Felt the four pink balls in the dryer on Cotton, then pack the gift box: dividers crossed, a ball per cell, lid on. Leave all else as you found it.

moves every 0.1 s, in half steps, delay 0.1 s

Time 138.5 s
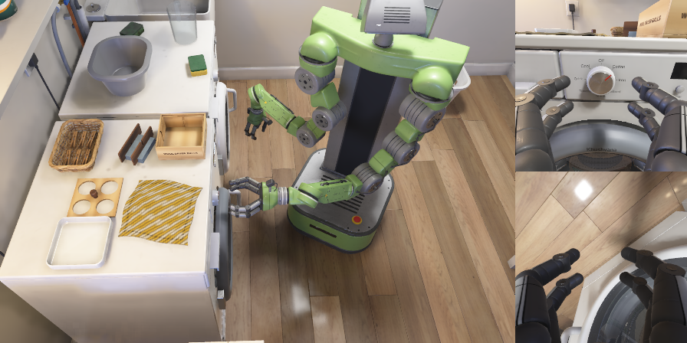C552 R501867598497600502439500421051t518467646i518533647m482533647r482467646e559812545 L482778440400500497497500600076t519545647i518454646m482454646r482545646e606806480

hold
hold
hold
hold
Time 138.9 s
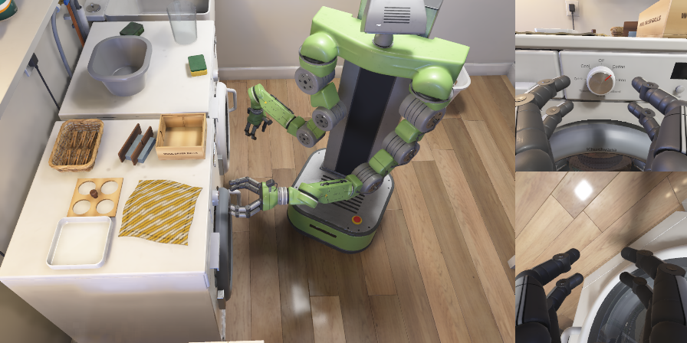C552 R501867598497600502439500421051t518467646i518533647m482533647r482467646e559812545 L482778440400500497497500600076t519545647i518454646m482454646r482545646e606806480

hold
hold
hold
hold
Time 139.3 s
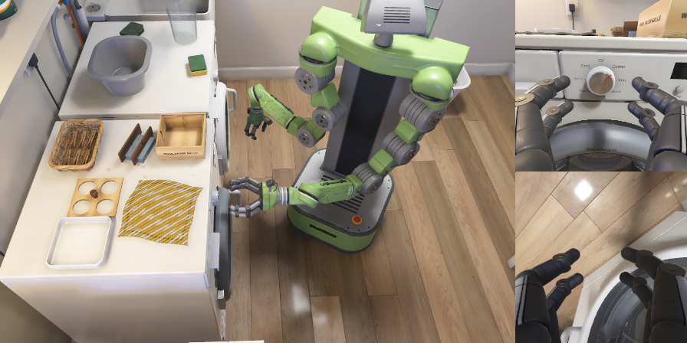C552 R501867598497600502439500421051t518467646i518533647m482533647r482467646e559812545 L482778440400500497497500600076t519545647i518454646m482454646r482545646e606806480

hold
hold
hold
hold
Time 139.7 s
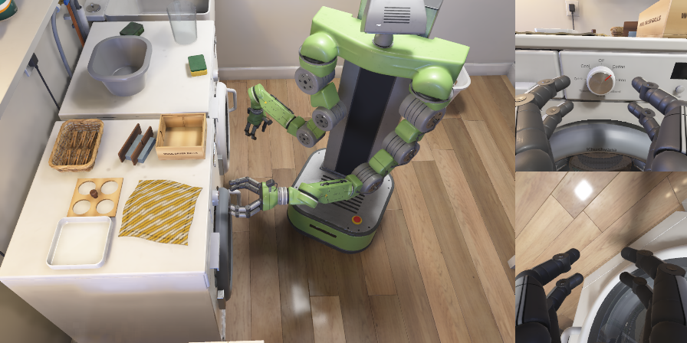C552 R501867598497600502439500421051t518467646i518533647m482533647r482467646e559812545 L482778440400500497497500600076t519545647i518454646m482454646r482545646e606806480

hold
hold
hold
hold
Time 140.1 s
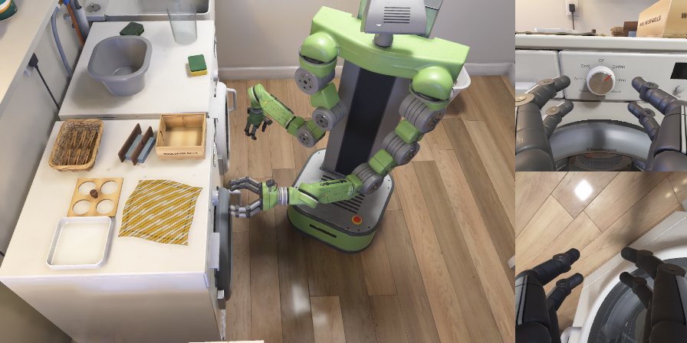C552 R501867598497600502439500421051t518467646i518533647m482533647r482467646e559812545 L482778440400500497497500600076t519545647i518454646m482454646r482545646e606806480

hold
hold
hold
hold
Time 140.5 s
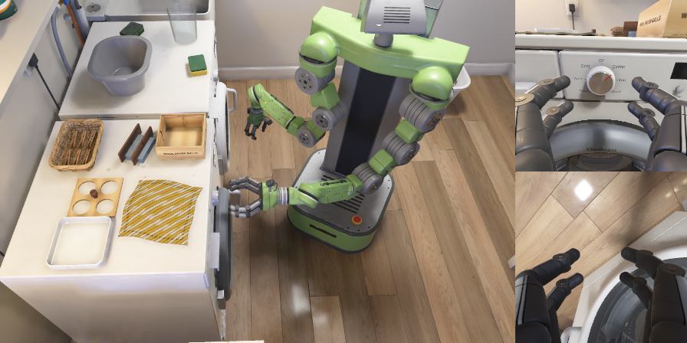C552 R501867598497600502439500421051t518467646i518533647m482533647r482467646e559812545 L482778440400500497497500600076t519545647i518454646m482454646r482545646e606806480

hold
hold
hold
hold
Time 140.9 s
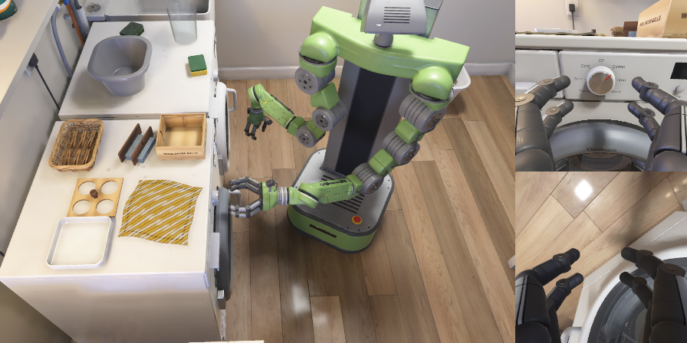C552 R501867598497600502439500421051t518467646i518533647m482533647r482467646e559812545 L482778440400500497497500600076t519545647i518454646m482454646r482545646e606806480

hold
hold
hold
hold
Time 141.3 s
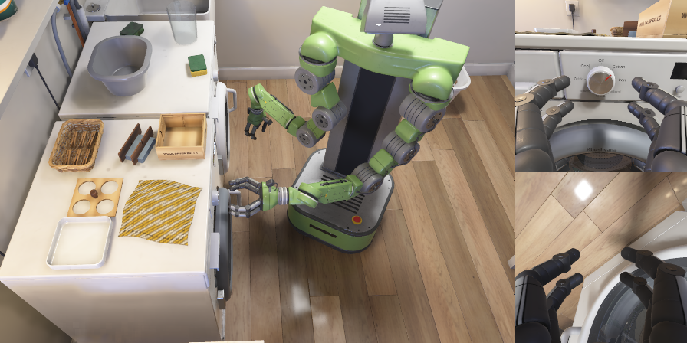C552 R501867598497600502439500421051t518467646i518533647m482533647r482467646e559812545 L482778440400500497497500600076t519545647i518454646m482454646r482545646e606806480

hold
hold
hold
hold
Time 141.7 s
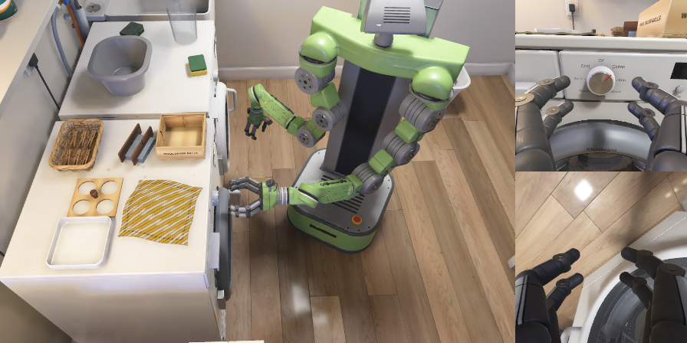C552 R501867598497600502439500421051t518467646i518533647m482533647r482467646e559812545 L482778440400500497497500600076t519545647i518454646m482454646r482545646e606806480

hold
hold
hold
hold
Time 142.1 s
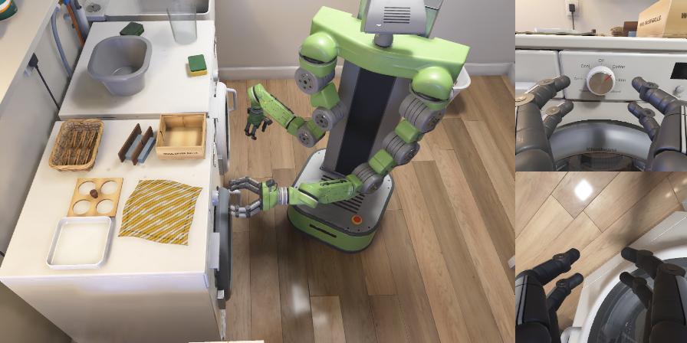C552 R501867598497600502439500421051t518467646i518533647m482533647r482467646e559812545 L482778440400500497497500600076t519545647i518454646m482454646r482545646e606806480

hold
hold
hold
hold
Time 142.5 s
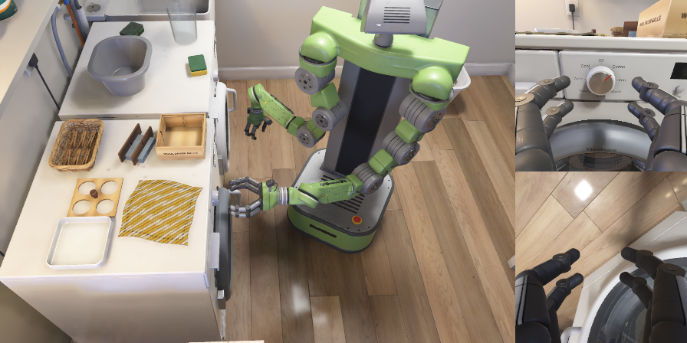C552 R501867598497600502439500421051t518467646i518533647m482533647r482467646e559812545 L482778440400500497497500600076t519545647i518454646m482454646r482545646e606806480

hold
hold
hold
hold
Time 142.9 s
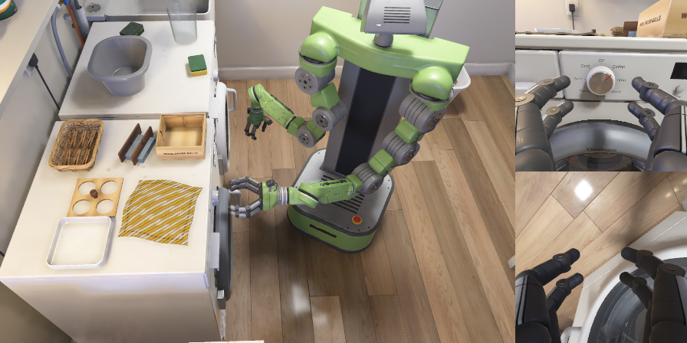C552 R501867598497600502439500421051t518467646i518533647m482533647r482467646e559812545 L482778440400500497497500600076t519545647i518454646m482454646r482545646e606806480

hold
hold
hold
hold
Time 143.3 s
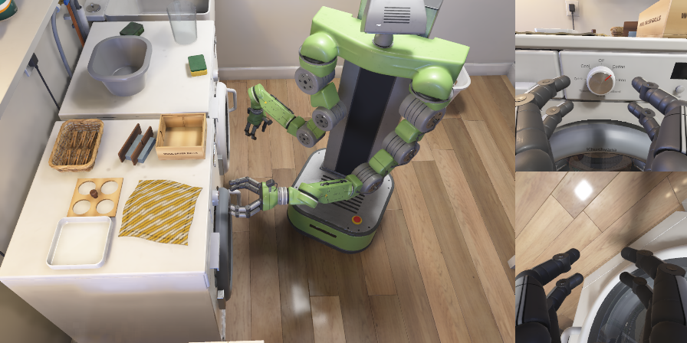C552 R501867598497600502439500421051t518467646i518533647m482533647r482467646e559812545 L482778440400500497497500600076t519545647i518454646m482454646r482545646e606806480

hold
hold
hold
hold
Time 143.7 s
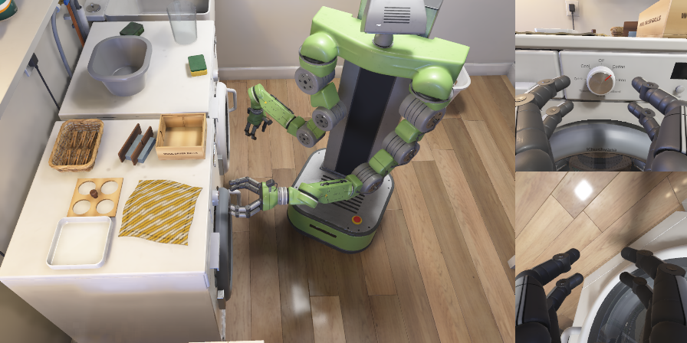C552 R501867598497600502439500421051t518467646i518533647m482533647r482467646e559812545 L482778440400500497497500600076t519545647i518454646m482454646r482545646e606806480

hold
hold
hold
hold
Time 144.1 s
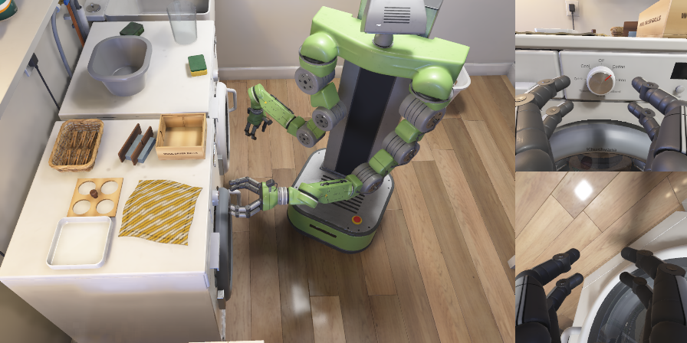C552 R501867598497600502439500421051t518467646i518533647m482533647r482467646e559812545 L482778440400500497497500600076t519545647i518454646m482454646r482545646e606806480

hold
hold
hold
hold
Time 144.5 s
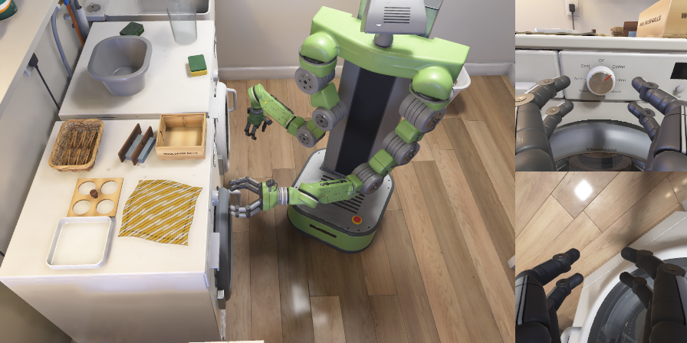C552 R501867598497600502439500421051t518467646i518533647m482533647r482467646e559812545 L482778440400500497497500600076t519545647i518454646m482454646r482545646e606806480

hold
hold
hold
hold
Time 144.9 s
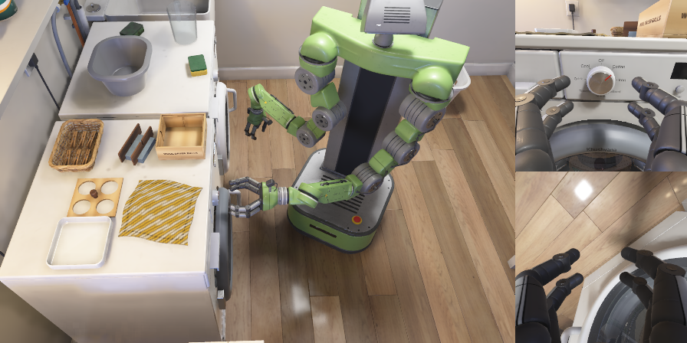C552 R501867598497600502439500421051t518467646i518533647m482533647r482467646e559812545 L482778440400500497497500600076t519545647i518454646m482454646r482545646e606806480

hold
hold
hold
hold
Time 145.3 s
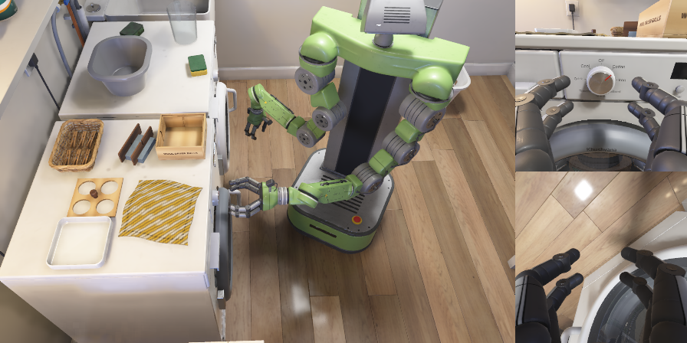C552 R501867598497600502439500421051t518467646i518533647m482533647r482467646e559812545 L482778440400500497497500600076t519545647i518454646m482454646r482545646e606806480

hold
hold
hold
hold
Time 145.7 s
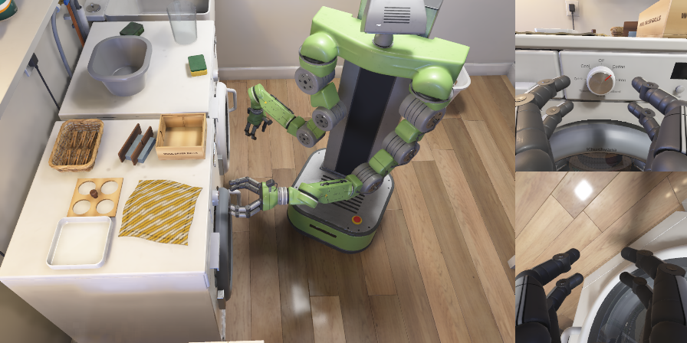C552 R501867598497600502439500421051t518467646i518533647m482533647r482467646e559812545 L482778440400500497497500600076t519545647i518454646m482454646r482545646e606806480

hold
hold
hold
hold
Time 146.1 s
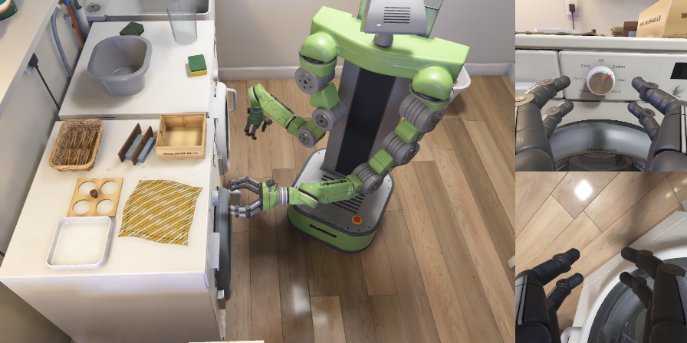C552 R501867598497600502439500421051t518467646i518533647m482533647r482467646e559812545 L482778440400500497497500600076t519545647i518454646m482454646r482545646e606806480

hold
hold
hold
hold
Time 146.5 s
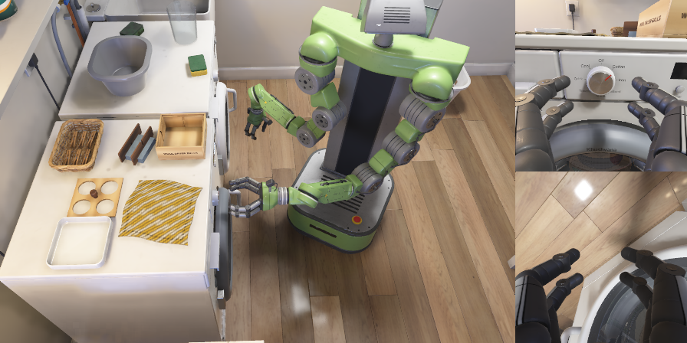C552 R501867598497600502439500421051t518467646i518533647m482533647r482467646e559812545 L482778440400500497497500600076t519545647i518454646m482454646r482545646e606806480

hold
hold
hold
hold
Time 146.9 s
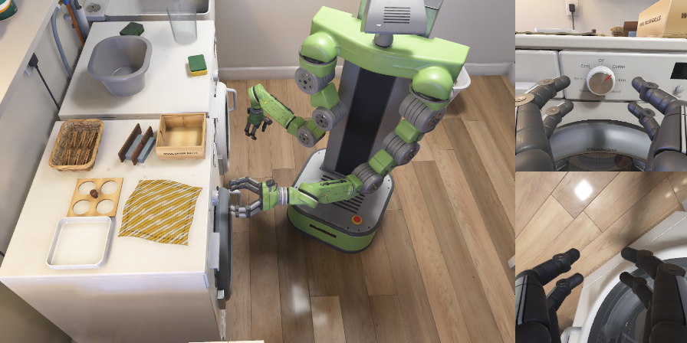C552 R501867598497600502439500421051t518467646i518533647m482533647r482467646e559812545 L482778440400500497497500600076t519545647i518454646m482454646r482545646e606806480

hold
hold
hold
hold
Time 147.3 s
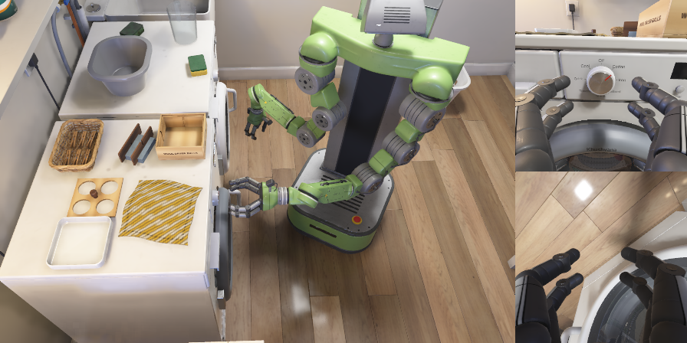C552 R501867598497600502439500421051t518467646i518533647m482533647r482467646e559812545 L482778440400500497497500600076t519545647i518454646m482454646r482545646e606806480

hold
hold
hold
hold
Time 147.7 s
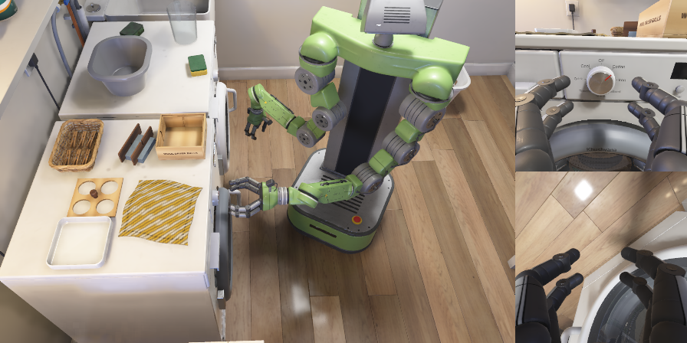C552 R501867598497600502439500421051t518467646i518533647m482533647r482467646e559812545 L482778440400500497497500600076t519545647i518454646m482454646r482545646e606806480

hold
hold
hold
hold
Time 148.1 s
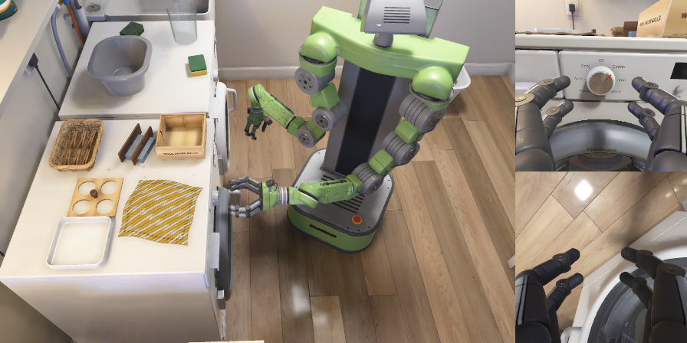C552 R501867598497600502439500421051t518467646i518533647m482533647r482467646e559812545 L482778440400500497497500600076t519545647i518454646m482454646r482545646e606806480

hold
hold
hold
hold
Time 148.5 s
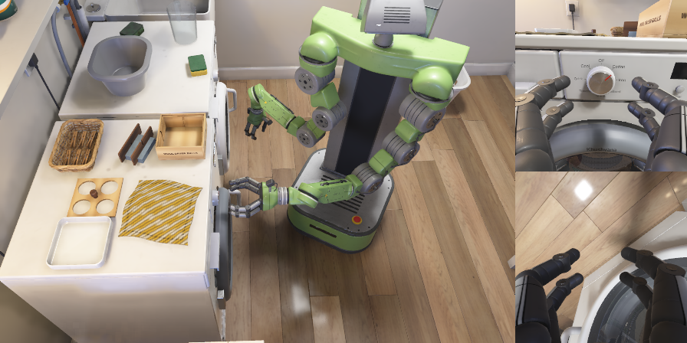C552 R501867598497600502439500421051t518467646i518533647m482533647r482467646e559812545 L482778440400500497497500600076t519545647i518454646m482454646r482545646e606806480

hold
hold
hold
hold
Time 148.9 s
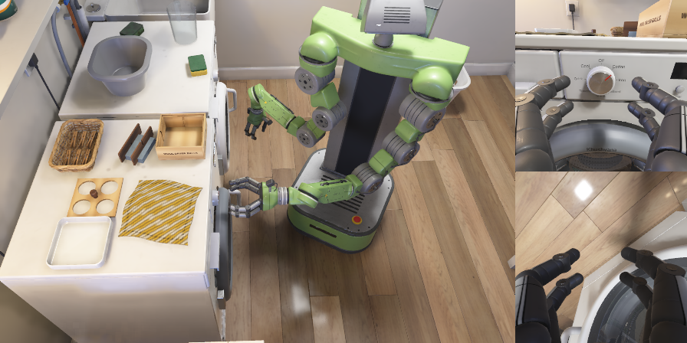C552 R501867598497600502439500421051t518467646i518533647m482533647r482467646e559812545 L482778440400500497497500600076t519545647i518454646m482454646r482545646e606806480

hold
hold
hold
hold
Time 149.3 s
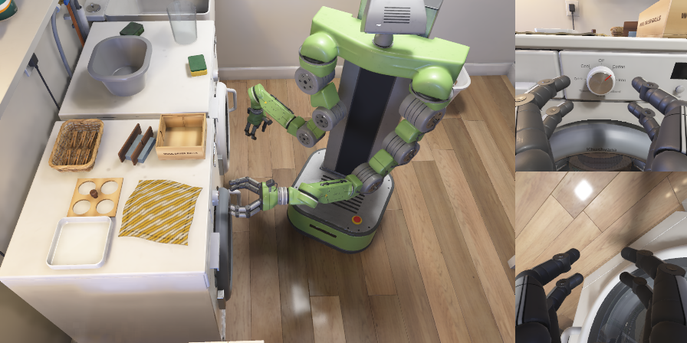C552 R501867598497600502439500421051t518467646i518533647m482533647r482467646e559812545 L482778440400500497497500600076t519545647i518454646m482454646r482545646e606806480

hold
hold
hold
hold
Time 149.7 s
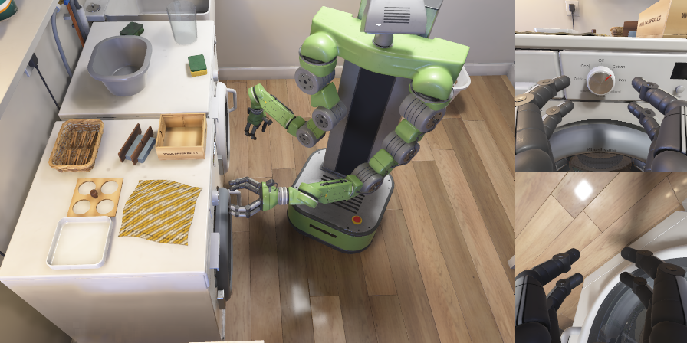C552 R501867598497600502439500421051t518467646i518533647m482533647r482467646e559812545 L482778440400500497497500600076t519545647i518454646m482454646r482545646e606806480

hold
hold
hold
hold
